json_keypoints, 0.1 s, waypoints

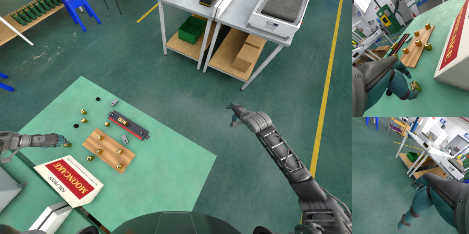R 479 -329 900, 0 0 -100, 100 0 0, 96, tips 15 -12 123, 21 106 124, 4 106 125, -13 107 122. L 316 678 850, -1 0 -100, -31 95 1, 23, tips 15 -20 124, 15 -74 125, 6 -44 74, -10 -40 66. Camera 216 0 1565, 36 0 -93, 0 -100 0
{"right": {"points": [479.4, -329.2, 1020.0, 421.4, -329.3, 900.0, 537.4, -329.2, 900.0], "thumb": [14.9, -12.0, 123.1], "index": [21.1, 105.6, 124.2], "middle": [3.9, 106.3, 125.3], "ring": [-12.5, 106.7, 121.6]}, "left": {"points": [317.4, 678.1, 969.8, 309.0, 698.9, 850.0, 322.6, 657.9, 849.7], "thumb": [15.2, -20.4, 124.3], "index": [15.3, -73.5, 125.2], "middle": [6.2, -43.7, 74.0], "ring": [-9.9, -40.0, 65.6]}}

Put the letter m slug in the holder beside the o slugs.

{"right": {"points": [479.3, -329.1, 1019.9, 421.3, -328.4, 899.9, 537.3, -330.0, 899.9]}, "left": {"points": [317.4, 678.4, 961.5, 309.4, 698.3, 841.7, 322.0, 659.2, 841.4], "thumb": [15.1, -22.1, 124.2], "index": [15.2, -72.3, 125.2], "middle": [6.2, -43.8, 73.8], "ring": [-9.9, -40.0, 65.7]}}
